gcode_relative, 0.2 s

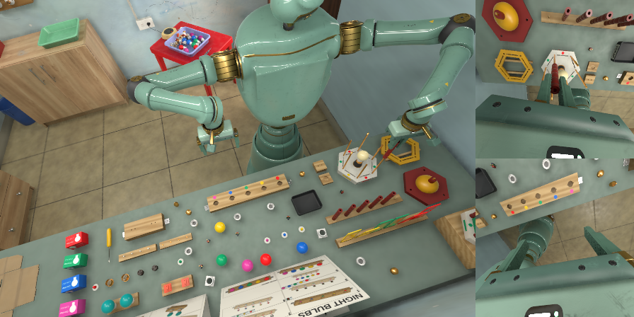R 337 -320 309, -1 0 -100, 0 -100 0, 110. L 455 291 253, 0 0 -100, -7 -100 0, 15. Base. Camera 836 -270 1042, -51 0 -86, 19 97 -11

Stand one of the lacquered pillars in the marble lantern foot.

T2 G91 G1 X0.5 Y0.0 Z-2.6 A0.0 B0.0 C0.0 S0.0
